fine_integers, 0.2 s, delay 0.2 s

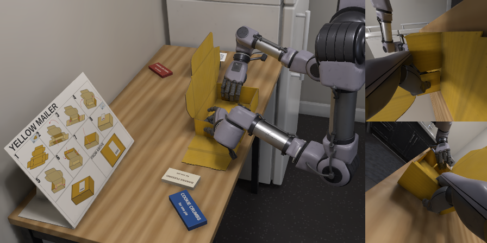R 508 -112 869, 6 15 -99, -25 96 13, 3, tips 15 48 120, 22 67 124, 5 67 124, -13 69 121, -34 76 109. L 474 143 891, 84 -9 -54, 4 99 -10, 0, tips 12 -37 123, 21 -49 125, 5 -49 123, -11 -49 122, -36 -84 110. Base. Camera -237 1206 1809, 50 -65 -57, -82 -57 -7
50847,-11174,86867,-3722,30330,2162,327,1525,4844,12048,2226,6662,12402,500,6680,12403,-1272,6866,12080,-3415,7607,10944,47381,14266,89150,-128,21385,-1322,0,1192,-3680,12301,2052,-4854,12505,500,-4889,12331,-1092,-4894,12159,-3574,-8366,10986,0,0,0

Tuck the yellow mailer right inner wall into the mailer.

50851,-10778,87079,-3712,30117,2376,0,1870,7393,10607,2127,5523,12042,500,5645,12022,-1271,6451,12040,-3397,7318,10938,47317,14120,88635,-1,21306,-1302,0,1871,-7408,10256,1850,-2434,11198,500,-4043,11791,-1109,-4640,12011,-3606,-8417,10983,-13,-12,-3
